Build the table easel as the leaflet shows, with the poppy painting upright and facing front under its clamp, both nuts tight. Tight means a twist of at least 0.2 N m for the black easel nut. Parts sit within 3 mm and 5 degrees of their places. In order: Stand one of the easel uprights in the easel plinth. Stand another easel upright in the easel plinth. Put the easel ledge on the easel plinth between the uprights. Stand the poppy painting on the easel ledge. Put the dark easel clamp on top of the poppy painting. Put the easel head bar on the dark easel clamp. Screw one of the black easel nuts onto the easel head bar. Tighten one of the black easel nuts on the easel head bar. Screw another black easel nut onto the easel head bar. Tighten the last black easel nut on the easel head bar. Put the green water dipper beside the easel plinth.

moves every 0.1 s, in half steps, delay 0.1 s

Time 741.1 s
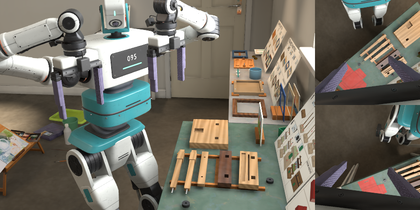C522 R445611510500600500564500577128e375568508 L510608552500600500564500577128e548571609

B500500564
L500500502 B500500570
B500500574
R502500500 B500500577
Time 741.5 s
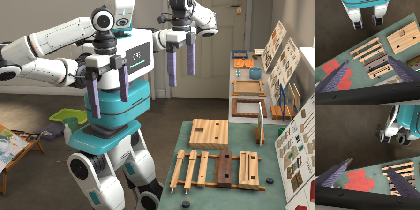C522 R469611512500600500546500589128e400568495 L523608567500600500546500589128e548571631

B500500579
B500500580
B500500579
B500500576
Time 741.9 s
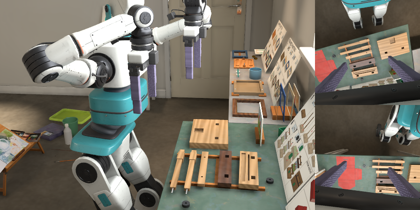C522 R494611521500600500524500597128e431568488 L533608587500600500524500597128e542571655

B500500573
B500500568
B500500562
B500500555
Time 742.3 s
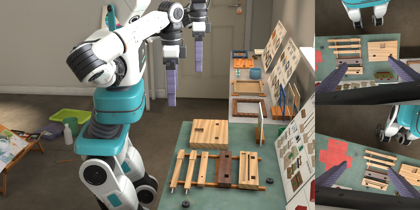C522 R514611533500600500503500600128e459568488 L538608606500600500503500600128e533571674

B500500548
R498500499 B500500540
L500500498 B500500530
B500500520
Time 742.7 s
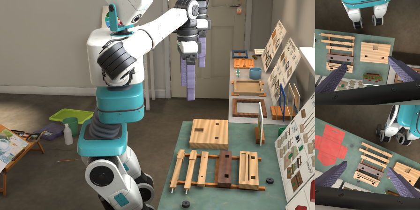C522 R524611542500600500490500600128e475568490 L539608618500600500490500600128e525571685

B500500510
R500500498
L500500498
hold
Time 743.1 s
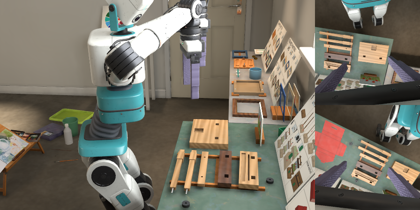C522 R525611543500600500489500599128e478568491 L539608619500600500488500599128e524571686

hold
R500502500500502500460 L500502502
R497512503503506503460 L503506512497494503500e497498521
R494526508508514506460 L508514523492488508500e494496543
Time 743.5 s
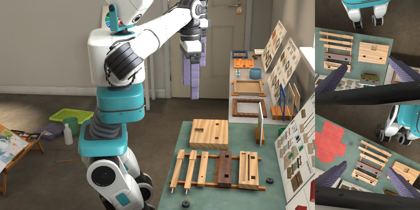C522 R525612543499600501491499600128e478569490 L539608620499600499487501599128e524571687

R493540512511522510500 L511522536489484513500e490498560
R491550513511528512460 L513528544485478516500e486500571
R487552515513530513460 L513528546483474516500e484510578
R488550517516532515465 L516528548482474519500e487526573
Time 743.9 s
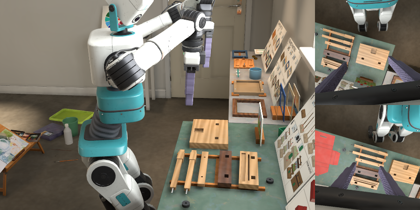C522 R523622546492599511511490599049e478578487 L542614629490599488471509595128e521572702

R489550515516532515500 L516530548482474519500
R491550514516532515500 L518530547482474519500
R491548514513532513500 L515526546484474518500
R491548514513532513500 L515526546484474518500
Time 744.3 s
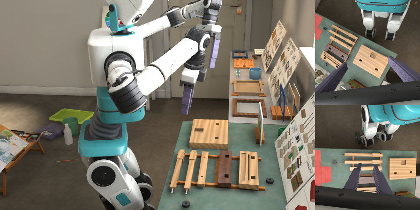C522 R521633550486596525536481591036e479595485 L546620639480594471451515586128e518581717

R491546514514532515500 L515526544483474516500
R491546514514532515500e488594509 L517526543484474518500
R491544514513532513500e471576509 L517526543484474518500
R491544514513532513500e461560509 L517526545482474519500
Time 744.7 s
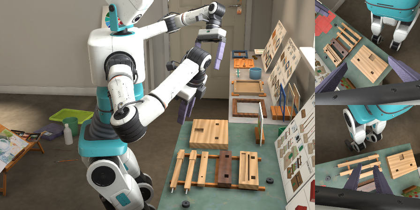C522 R519643553484590540560477577036e476617486 L549626649475586455432518572128e513590727

R493544514514532515500e457552510 L517524545481474517500
R495544514514532515500e455544511 L519524545483476516500
R495542514515532513500e450544514 L519526545484476518500
R495542514513532513500 L519526545484474518500
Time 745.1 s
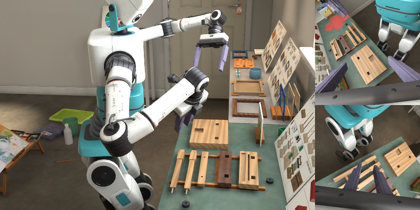C522 R518653556486583554579477557036e465627489 L553631658474575439418516555128e507597735

R495544514513532513500 L519524545483474516500
R495544514513532513500 L520524547483474516500
R495544512513532513500 L522526548484474518500
R497546513513532513500 L522528548482474519500
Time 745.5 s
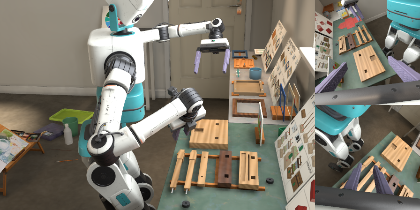C522 R516663559492575565592481533036e454638496 L558637669478563425407510535128e501604740

R497548513516532515500 L522526548483474516500
R495546514516532515500 L522524546485476516500
R495548514513532513500 L517518535489482513500
R497550513513532513500 L510514524492488508500
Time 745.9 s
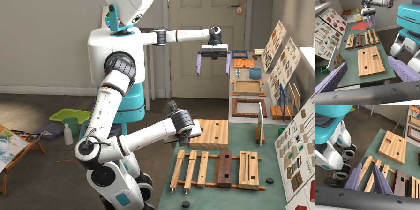C522 R516673562502567575599489507036e442646504 L562642678485552416402501518128e498609742

R497550511513530513500 L505508513
R496548509512528514500
R496538509509524510500
R498526507506516507500
